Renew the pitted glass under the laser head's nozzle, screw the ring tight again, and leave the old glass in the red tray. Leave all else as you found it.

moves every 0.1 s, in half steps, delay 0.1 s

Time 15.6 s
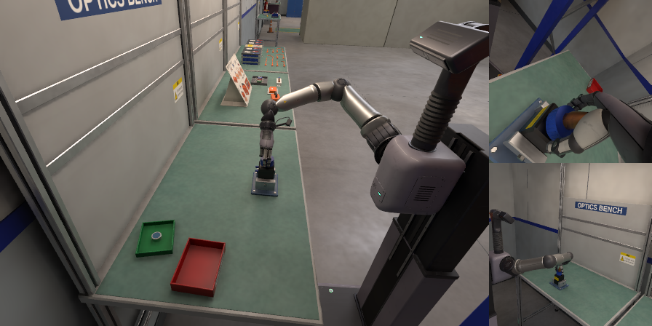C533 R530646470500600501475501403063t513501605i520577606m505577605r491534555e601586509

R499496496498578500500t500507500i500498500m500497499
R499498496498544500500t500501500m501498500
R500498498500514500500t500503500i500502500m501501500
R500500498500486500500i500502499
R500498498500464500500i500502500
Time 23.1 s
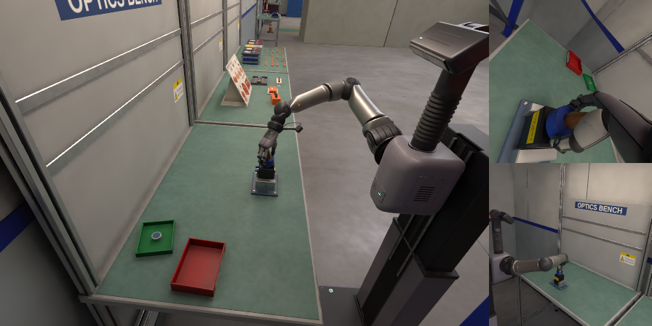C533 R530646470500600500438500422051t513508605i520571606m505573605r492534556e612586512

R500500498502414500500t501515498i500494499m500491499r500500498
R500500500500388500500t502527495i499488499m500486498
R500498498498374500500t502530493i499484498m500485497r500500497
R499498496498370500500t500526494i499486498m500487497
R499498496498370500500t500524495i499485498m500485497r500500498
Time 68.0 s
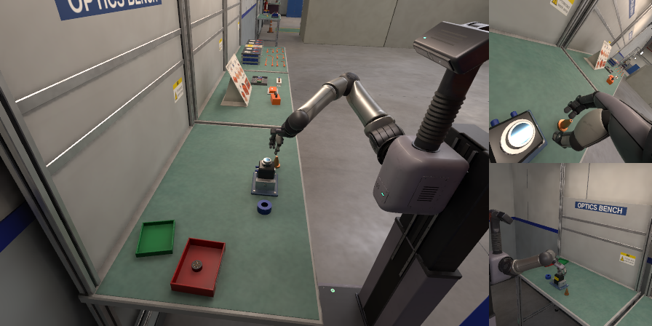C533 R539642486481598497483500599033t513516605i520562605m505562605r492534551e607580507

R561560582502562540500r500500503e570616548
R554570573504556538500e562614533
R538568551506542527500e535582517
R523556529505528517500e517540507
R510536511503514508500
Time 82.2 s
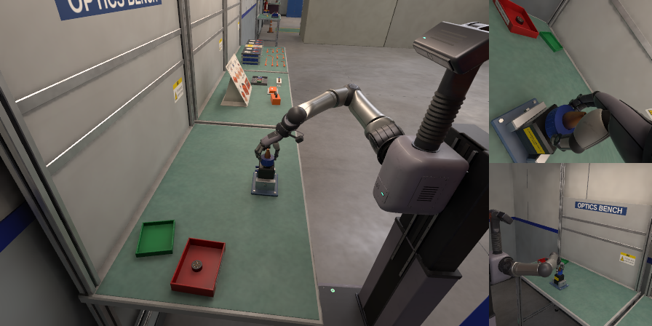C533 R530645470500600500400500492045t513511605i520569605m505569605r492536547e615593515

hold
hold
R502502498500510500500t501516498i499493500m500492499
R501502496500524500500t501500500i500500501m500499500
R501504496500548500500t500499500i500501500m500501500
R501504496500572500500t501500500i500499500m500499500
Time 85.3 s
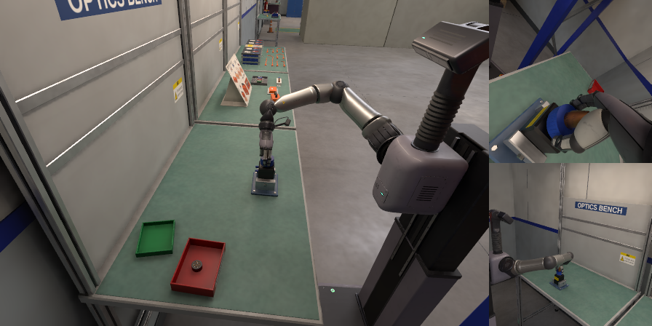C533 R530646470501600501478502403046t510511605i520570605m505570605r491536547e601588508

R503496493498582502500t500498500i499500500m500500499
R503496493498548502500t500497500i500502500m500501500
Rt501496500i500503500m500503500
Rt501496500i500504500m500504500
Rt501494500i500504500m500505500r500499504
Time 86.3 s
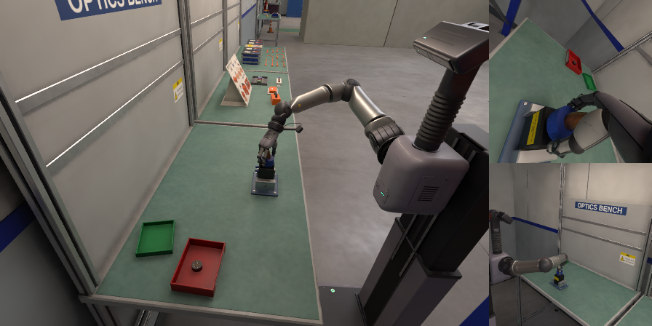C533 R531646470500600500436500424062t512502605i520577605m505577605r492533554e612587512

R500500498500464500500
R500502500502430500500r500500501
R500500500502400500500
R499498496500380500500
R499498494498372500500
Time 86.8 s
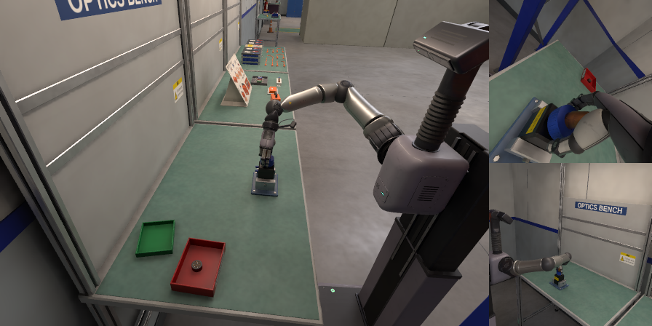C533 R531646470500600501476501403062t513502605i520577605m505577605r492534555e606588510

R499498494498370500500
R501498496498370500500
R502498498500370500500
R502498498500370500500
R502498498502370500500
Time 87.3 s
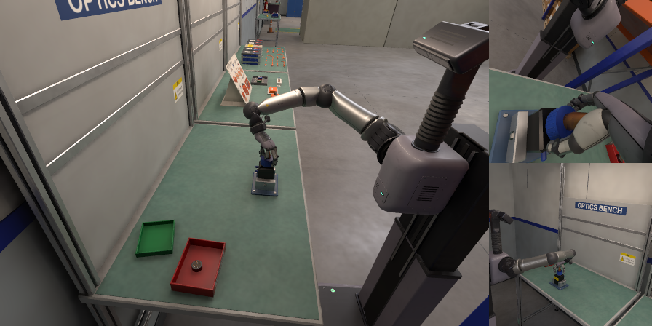C533 R530646470499600500568500427062t513502605i520577605m505577605r492534555e585589498

R504498497502370498500
R502498498502370500500e468482450
R502498498500370500500e482456448
R502498498500370500500e496434448
R504496497500372500500e509426454
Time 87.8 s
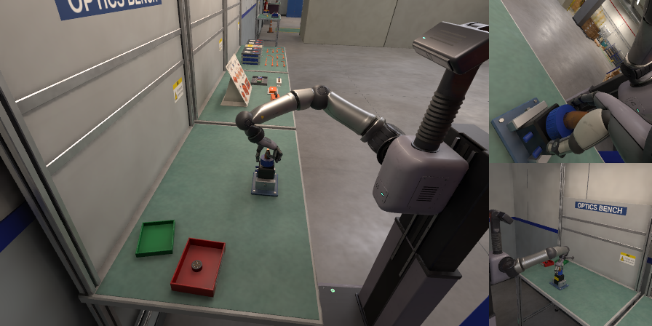C533 R530646470499600500598501518062t513502605i520577605m505577605r492534555e575586485

R504496499500372498500
R504498499500372498500
R502498500500370500500
R502498498500370500500
R502498498500370500500
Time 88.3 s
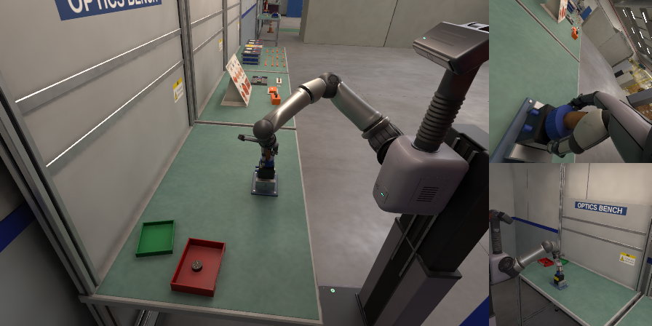C533 R530646470500600500538500592062t513502605i520577605m505577605r492534555e580573481

R502498498500372500500
R502498498500372500500
R501498496500372500500
R501498496500370500500e587538588
R501498496500370500500
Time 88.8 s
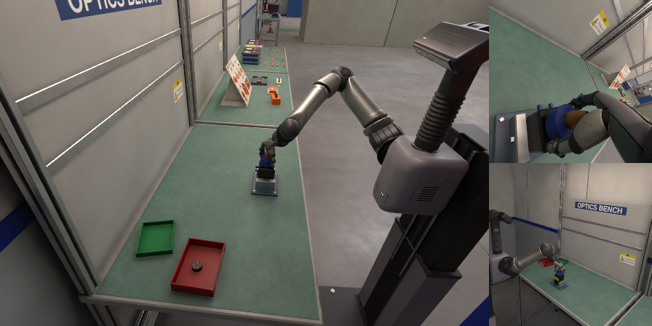C533 R530646470501600500443501582062t513502605i520577605m505577605r492534555e595571495

R502498498500370502500
R502498498500376502500t500503500i500496500m500496500
R500498498502396502500t500510500i500491500m500495500
R498498498502422502500t500505500i500496500m500495500
R498500498502456502500t500504500i500501500m500495500
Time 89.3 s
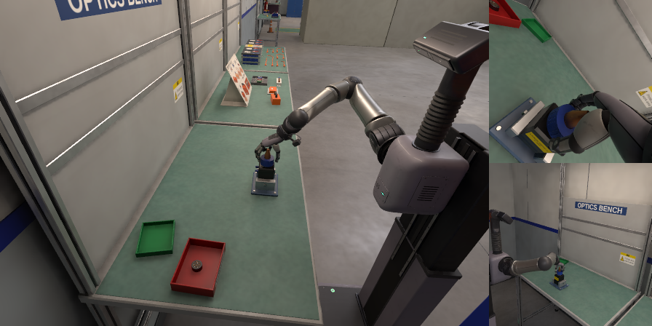C533 R531646470500600500400500506052t513507605i520572605m505573605r492534555e613584511

R500498498500486500500t500503500i500502500m500495500
R502498498500514500500t500504500i500497500m500498500
R502498498500536500500t501516498i500491499m500493499r500500498e487486492
R502500498500570500500t502526495i499486498m500488497
R502500498500600500500t503527494i499486499m500486497r500500497
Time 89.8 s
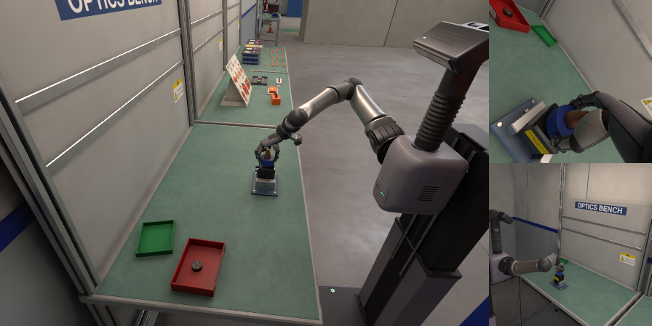C533 R530646470500600500400500506047t512511605i520570605m505571605r492534554e614586512

R500498498500620500500t503527494i498485498m499484497
R500498498500628500500t502523496i498486499m499486498r500500498
R500498498500630500500t502519497i499488499m500489498r500500498
R502498498502630502500t501516497i499491499m500491498r500500498
R502498498502630502500t501512499i499493500m500494499r500500498
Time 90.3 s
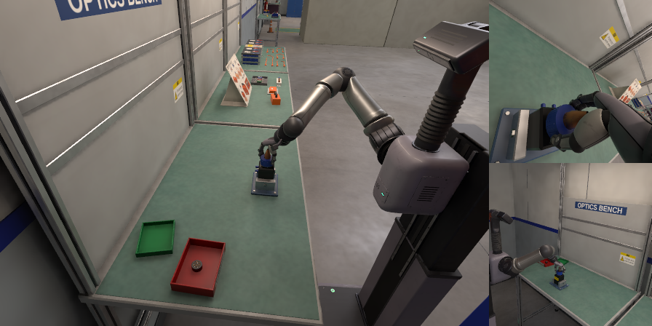C533 R530646470501600499444501583046t513510605i520569605m505569605r492534551e598573499

R502498498502630502500t501510499i499495500m500495499r500500498
R502498498500630500500r500501498
R502498498500628500500t501513498
R502498498500628500500t501516498i499493499m500493499r500501499
R502498498500628500500t501517498r500501499
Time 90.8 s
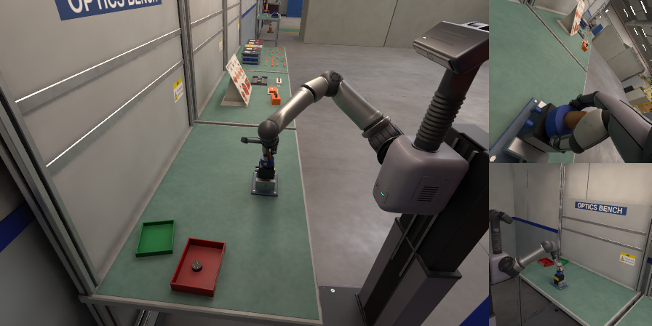C533 R530646470500600500540500592047t513509604i520569605m505569605r492535548e582572483

R502498498500628502500
R504498497500628500500t501516498r500501499
R504498497500628500500
R504498497500628500500
R504498497500628500500
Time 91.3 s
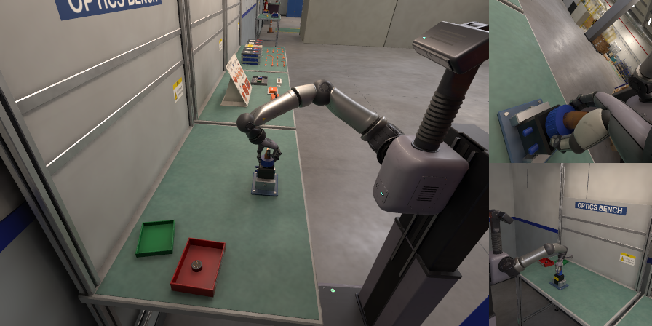C533 R530646470500600500599500517046t513510604i520569605m505569605r492536547e575580480

R504498497500628500500t501515499
R504498497500630500500m500494499e541520567
R504498497502630500500t502515499i499494500e560532588
R504498497500630500500t502515498e576540597
R504498499500628500500t502517498i499494500e587534592
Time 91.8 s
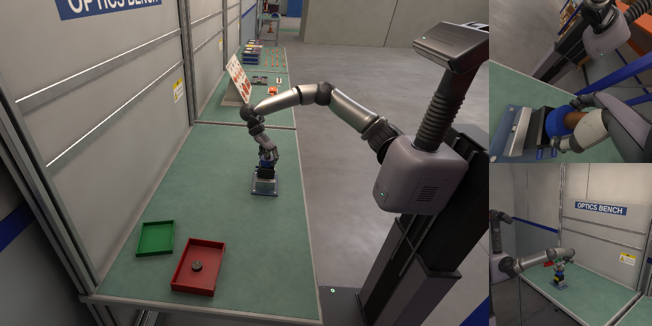C533 R530646470500600501568500427047t512509605i520568605m505568605r492536547e581584491

R504496497500628500500t503518498m500493499
R504496497500630502500
R504498497500630502500i499493500
R504498497500626502500t502512499i499494500m500494499
R503496495498604502500t501504500i500498500m500498500
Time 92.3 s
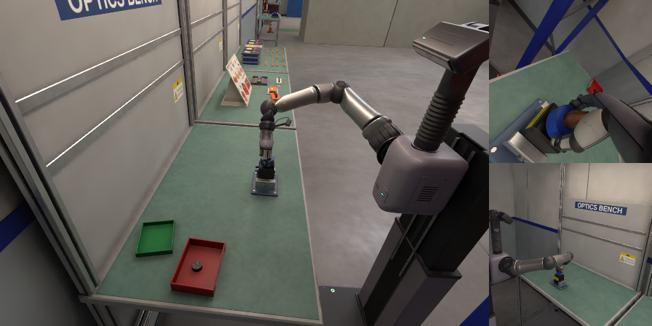C533 R530646470501600501476501403046t512510605i520570606m505570605r492536547e601588508

R503496493498578502500t500499500i500500499m501500500
R501498496500544502500t500497500i500502500m500501500
R501498496t500496500i500503500m500503500
Rt501496500i500504500m500504500
Rt501494500i500505500m500506500r500499504
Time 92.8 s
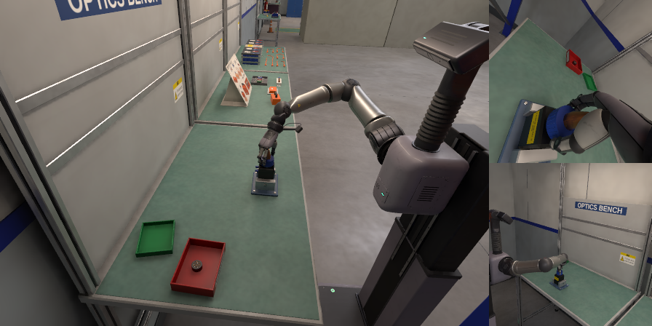C533 R530646470500600500436500423053t511506605i520572606m505572606r492536547e612587512

Rt501496500m500504500r500498505
R502498498500498500500r500498506
R502498498500484500500r500499504
R500498498500466500500r500500503
R500500498500430500500r500500502
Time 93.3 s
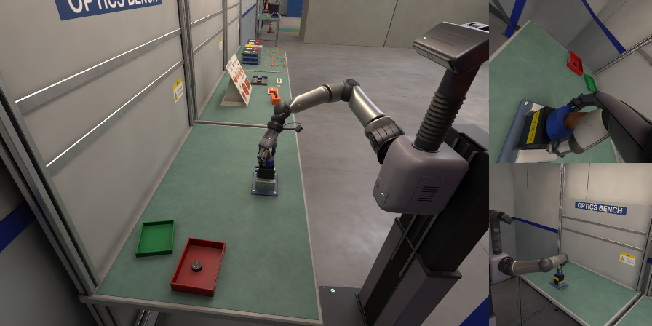C533 R531646470500600500440500420062t512502605i520577606m505577606r492534554e612587512

R500500498500400500500
R500500498500380500500
R499498496500372500500
R499498496498370500500
R501498496498368500500
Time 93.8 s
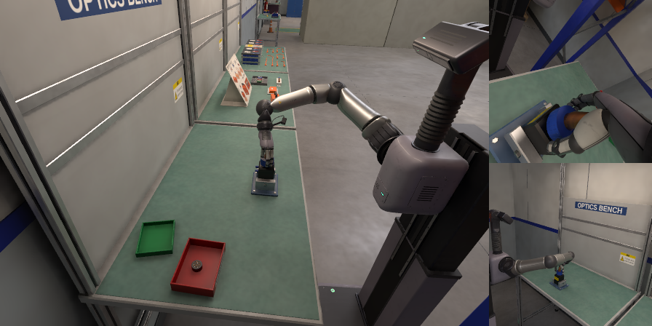C533 R530646470500600501515501401062t512502605i520577606m505577606r492534555e597588506

R501498496498370500500
R501498496500370500500
R502498498502370500500
R502498498502370500500
R502498498500370500500e470482452
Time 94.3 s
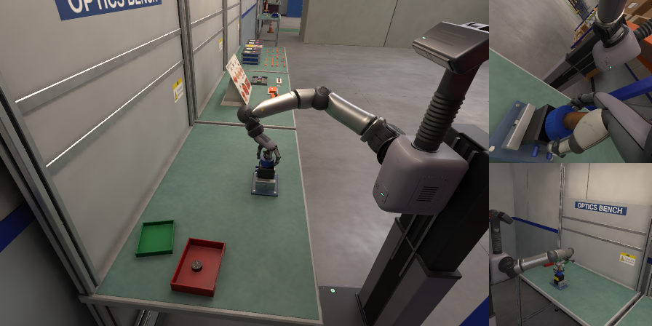C533 R530646470500600500592500460062t512502605i520577606m505577606r492534555e579589492

R502498498500372500500e482456450
R504498497500372500500e496434448
R504496497502370500500e509426454
R504496499502370500500
R502496500500370498500
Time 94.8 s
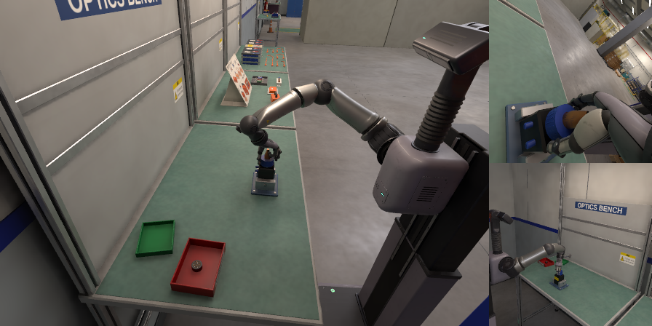C533 R530646470500600500584500555062t512502605i520577606m505577606r492534555e576579481

R502498500500372498500
R502498498500372500500
R502498498500372500500
R502498498500372500500
R502498498500370500500
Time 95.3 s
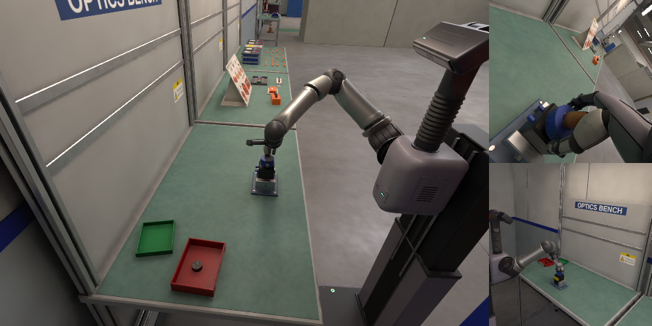C533 R530646470500600500499500600062t512502605i520577606m505577606r492534555e585571485

R501498496500370500500
R501498496500370500500e586536586
R502498498500372500500
R502498498500372500500
R502498498502376502500t501503500i500497500m500496500
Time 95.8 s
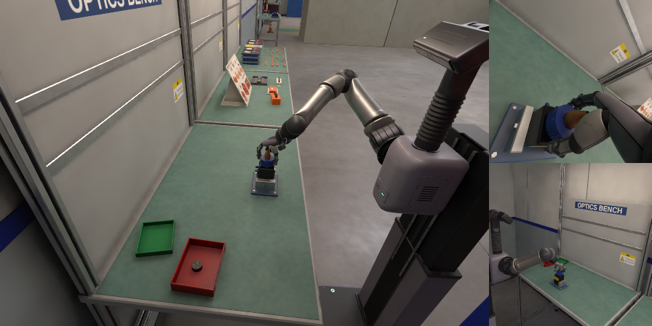C533 R530646470501600499416501554062t512502605i520577606m505577606r492534555e603575503

R500498498502394502500t501510500i500490500m500495500
R500498498500422502500i500495500
R500500498500456500500t500503500i500496500m500495500
R500500498500486500500t500498500i500501500m500495500
R500500498500512500500t500503500i500498500m500498500e496500499
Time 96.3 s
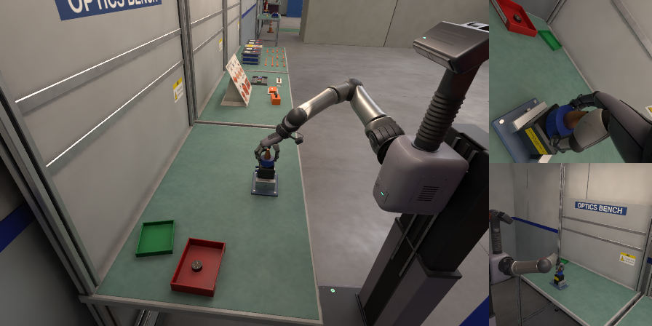C533 R530646470500600500400500493050t513509605i520571606m505572606r492534555e615587513

R502500498500536500500t500516498i499493499m500493498r500500498
R502498498502570500500t501527495i499487499m500488497
R502498498502602500500t503528494i499486499m500486497r500500497
R499498496502620500500i499485498m500485497
R500498498500628502500t502523495i498486498m500486497r500500498e409440425
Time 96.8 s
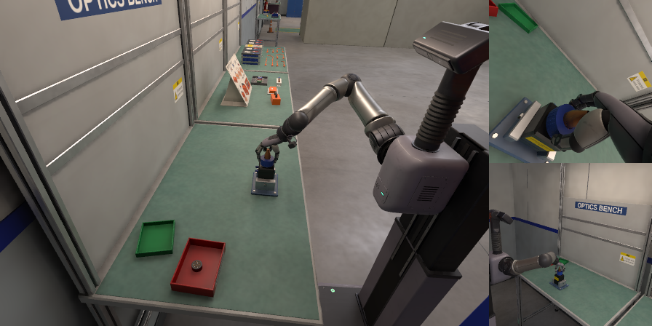C533 R531646470501600500407501538046t512512605i521570605m505570605r492534553e610581509

R500498498500630502500t502520496i498488499m500489498r500500498
R502498498500630502500t502517497i498491499m500491498r500500498
R502498498500630502500t502514498i499493500m500493499r500500498
R502496498500630502500t502512499i499494500m500494499r500500498
R502496498500628500500t501511499i499495500m500495499r500501498
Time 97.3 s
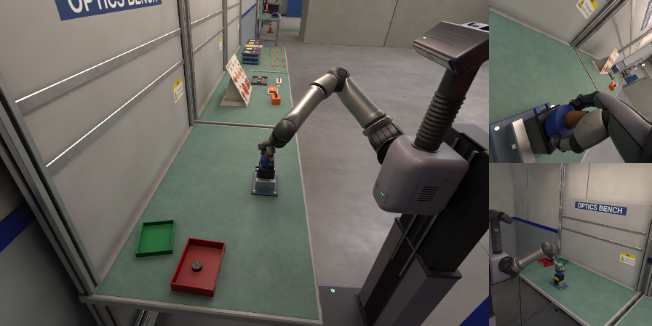C533 R530646470500600500481500598046t513510605i521570605m505569605r492534550e591571492

R502498498502628500500
R502498498502628500500t501513498r500501499
R502498498500628500500t502515498i499493499m500494499r500501499
R502498498500628500500t502516498m500493499
R504496499500628500500t502516498i499492499r500501499
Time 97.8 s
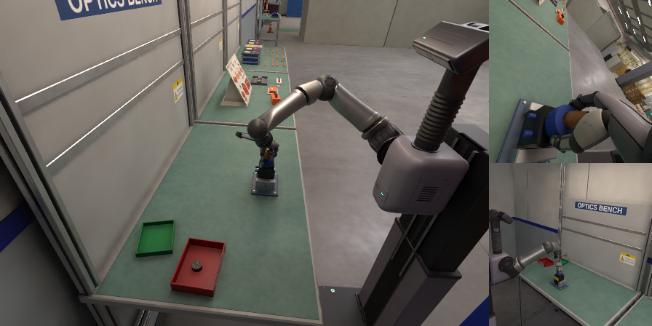C533 R530646470500600500572500569046t513510604i520569605m505569605r492535548e578575480

R504496499500628500500
R504496499500628502500i499493500
R504496499502630500500t501515498m500494499
R504496499502630500500
R504498497500630500500i499494499e540518565
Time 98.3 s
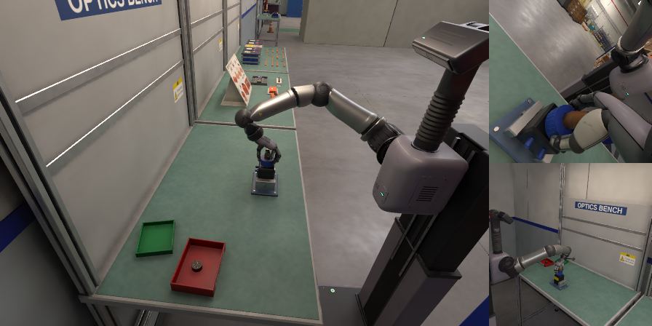C533 R530646470500600500598500478046t512509604i520569606m505569605r492536547e576582483

R504498497500628502500e560530588
R504496497500628502500t503514498e576538597
R504496499500630502500
R504496497500630502500e597520580
R504496497500630502500t503514499i499494500m500495499
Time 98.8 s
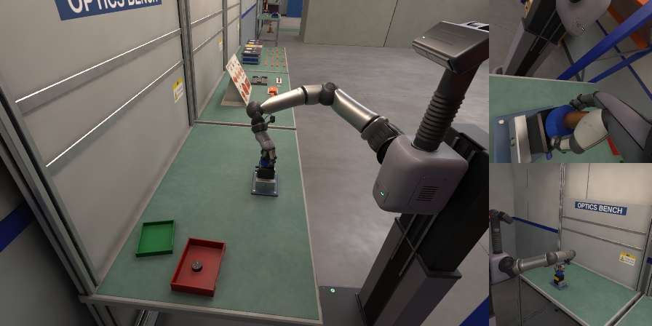C533 R530646470501600501535501406047t512510604i520569605m505569605r492536547e588587500

R504496497498630502500
R504496497498626502500t503510499i499495500m500496499
R503496495499604504500t501503500i500498500m500498500
R503496493499578504500t500498500i500499500m500499500
R503496493501544504500t500497500i500501500m500501500
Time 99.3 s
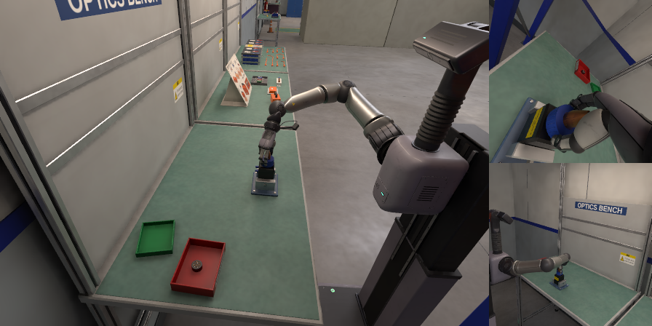C533 R530646470501600500447501415048t512510604i520571605m504571605r492536547e608589511

R501496494500520502500t500496500i500503500m500502500
Rt500496500i500504500m500504500
Rt501494500i500505500m500506500r500499504
Rm501504500r500498505
R502498498r500498506
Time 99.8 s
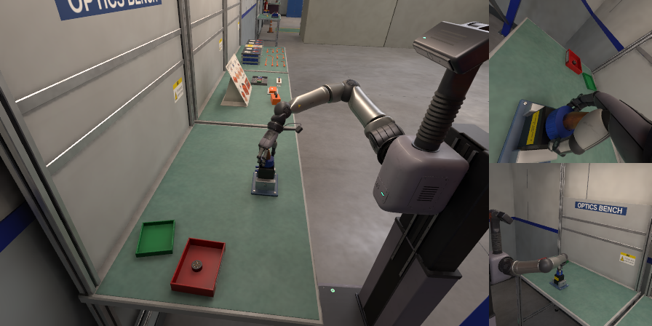C533 R530646470500600500435500424059t512503604i520576605m505576605r492535549e612588512

R502498498500496500500t500499500r500499505
R502498498500484500500
R500498498500464500500r500500502
R500500500502430500500
R500500500502400500500
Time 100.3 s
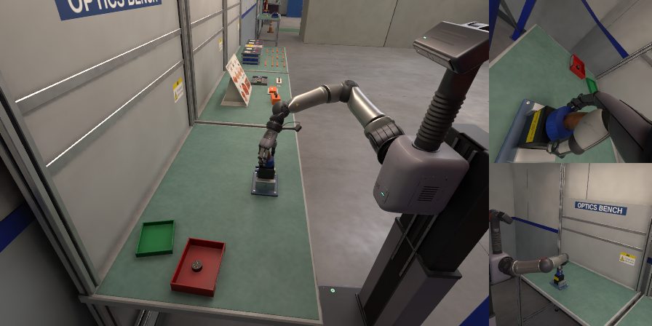C533 R531646470500600500447500415062t512501604i520577605m505577605r492534555e611589512

R500500498500380500500
R499498494498372500500
R499498494498370500500
R501498496500370500500
R502498498500370500500
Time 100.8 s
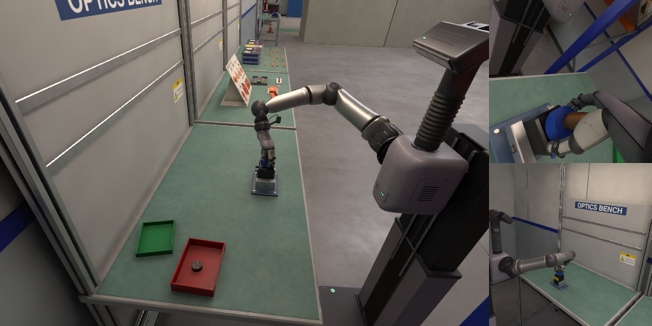C533 R530646470500600500535500406062t512501604i520577605m505577605r492534555e593589504

R502498498500370500500
R502498498500370498500
R504498497500370498500
R501498496500370500500e470480450
R501498496500370500500e484454448
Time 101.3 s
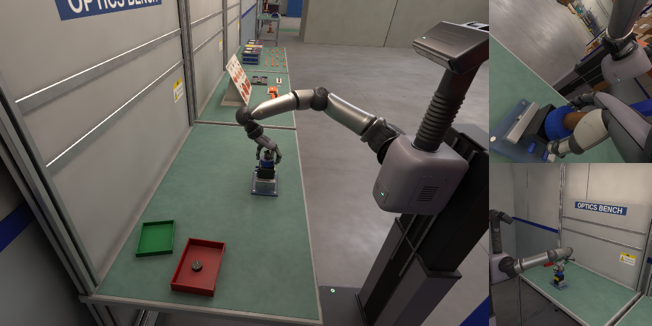C533 R530646470500600500598500479062t512501604i520577605m505577605r492534555e577589489

R502498498502370500500e498432448
R504496499502372500500e509426456
R504496499500372500500
R502498500500372498500
R502498500500370500500
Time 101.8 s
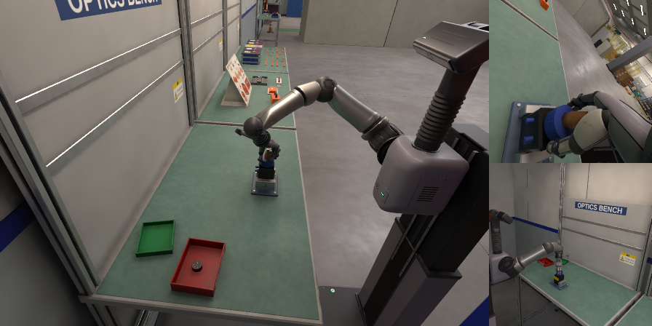C533 R530646470500600500571500570062t512501604i520577605m505577605r492534555e577577480

R502498498500370500500
R502498498500370500500
R502498498500372500500
R502498498500372500500
R501498496500372500500
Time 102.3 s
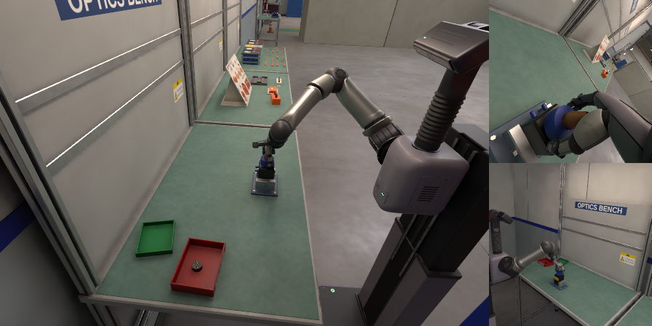C533 R530646470500600500479500598062t512501604i520577605m505577605r492534555e588571488

R501498496500370500500e588538585
R501498496500370500500
R502498498502370500500
R502498498502376502500t500504500i500496500m500496500
R500498498500396502500t500505500i500495500m500495500
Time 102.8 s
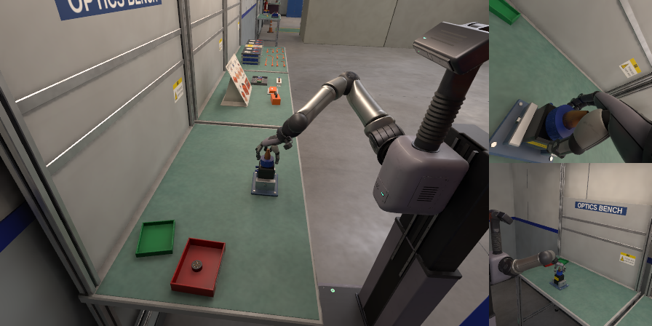C533 R531646470501600500407501536062t512502604i520577605m505577605r492534555e607579506

R500498498500422502500t500505500i500495500m500495500
R500498498500456500500t500505500i500495500m500495500
R500500498502486500500t500505500i500495500m500499500
R502500498502514500500t500504500i499500500m500501500
R502500498502536500500t500505500i500498500m500497499e487488494
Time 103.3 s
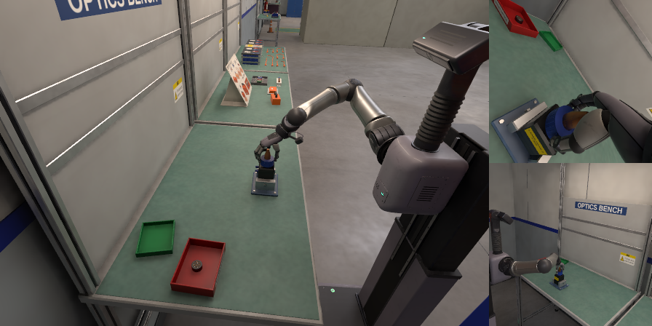C533 R530646470500600500400500494050t513508604i520571605m505572605r492534555e615587513

R502500498500570500500t501516498i499492499m500491498r500500498
R500498498500600500500t502525495i499485498m500485497
R500498498500620500500t503526494i499485498m499485497r500500497
R499498496500628502500i498484498m499485497
R500498498500630502500t503522496i498486499m500487498r500500498
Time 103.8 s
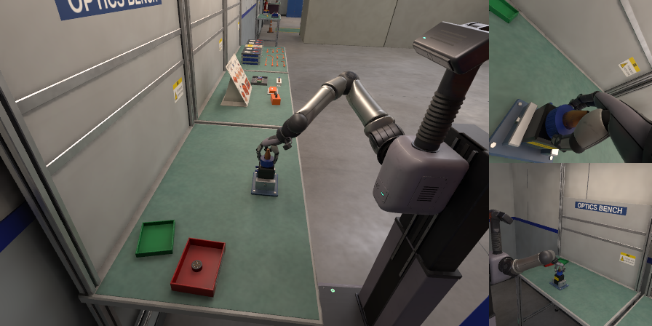C533 R530646470501600500416501555045t512511604i521570605m505570605r492534553e606578506

R500498498500630502500t502519497i498489499m500489498r500500498
R502498498500628502500t502515498i499491500m500492499r500500498
R502498498502628500500t501512499i499493500m500494500r500500498
R502498498502628500500t501509499i499495500m500496500r500500498
R502498498500628500500t501508499r500501498
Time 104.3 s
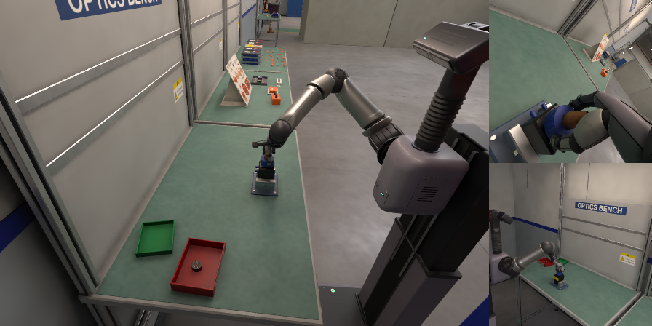C533 R530646470500600500500500600047t513509605i520569606m505569605r492534550e588571488

R502498498500628502500t501510499
R502498498500628502500t501514499i499493499m500495499
R502498498500628500500t501516498m500494498r500501499
R502498498500628500500i499492499
R504498497500628500500
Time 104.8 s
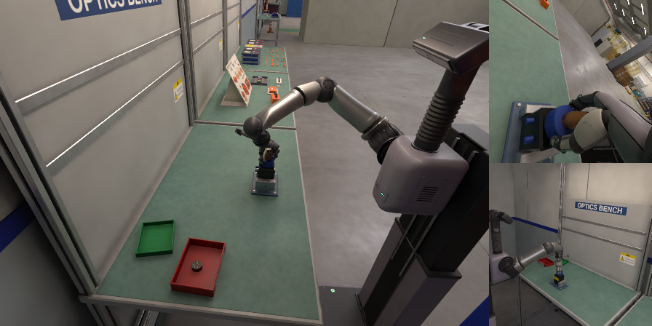C533 R530646470500600500584500555046t512509604i520569605m505569605r492535548e577577480

R504498497500624500500m500494499r500501499
R504496497500604500500
R504496497500578500500
R504496497500544500500
R504496497500520500500
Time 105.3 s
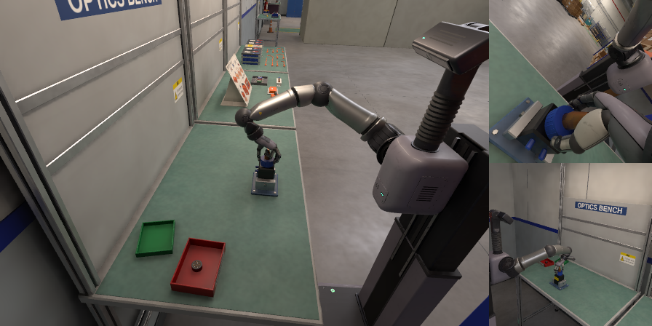C533 R530646470500600500598500478046t511509604i520569605m505569605r492536547e576582483

Rt503515499i499493500
hold
hold
R504498497502516500500t503524496i499489499m500491499r500500501
R504498497502532500500t504533491i499485497m500486497
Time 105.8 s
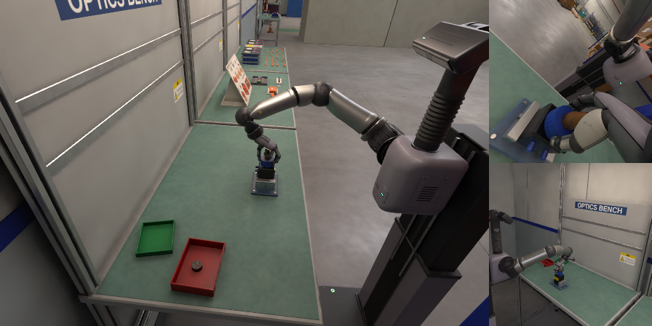C533 R530646470500600500596500473046t512509605i520568606m505568605r492536547e576582484

R504498497500544500500t504534491i498484497
R504496497500546500500t505534491i498484497m500486496
R504496497500546500500
R504498497500548500500r500500499e522512535
R504498497500548500500e525524545
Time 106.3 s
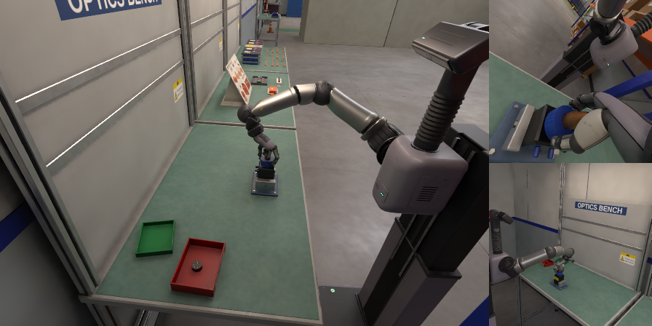C533 R530646470500600500583500444045t511510605i520568605m505568605r492536547e579582487

R504498497500548500500
R504496497500544500500e528518538
R504496497500540500500
R504496497500538500500
R504496497500536500500t509534491m500485496
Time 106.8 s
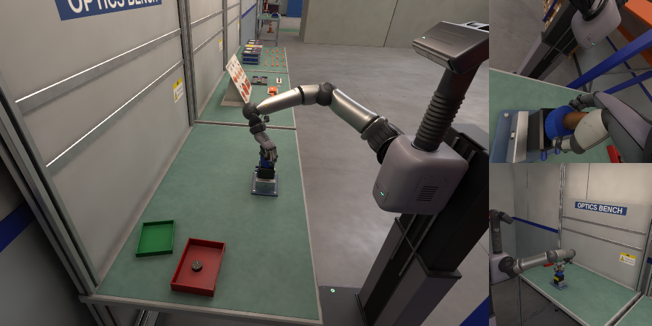C533 R530646470500600500560500420045t509510604i521568605m505568605r492536546e584586496

R503496495500536500500
R503496495500536502500
R504496497500538502500
R504496497500536500500t511534491i497484497
R504496497500530500500
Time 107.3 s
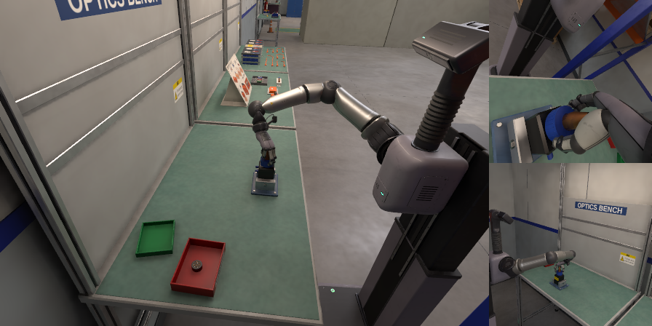C533 R530646470500600500536500407045t508510604i521567605m506568605r492536546e589586500

R501496496500522500500
R502496498500516500500t513534490
R504496497500514500500
R504496497500514500500t515534490
R504496497500514502500
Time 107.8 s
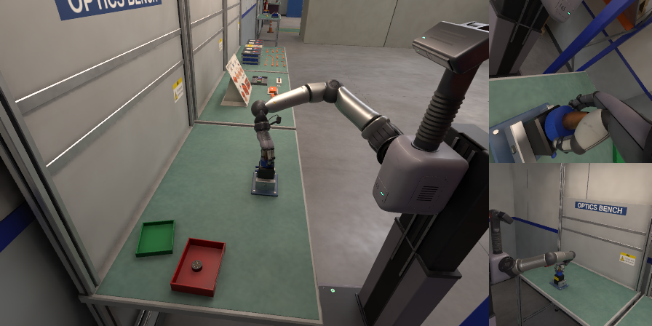C533 R530646470501600500523500403045t508510604i521567605m506568605r492536546e592586502

R504496497500514502500
R504496497500514500500
R504496497500516500500t516534490i497483497
R504496497500516500500
R504496497500516500500
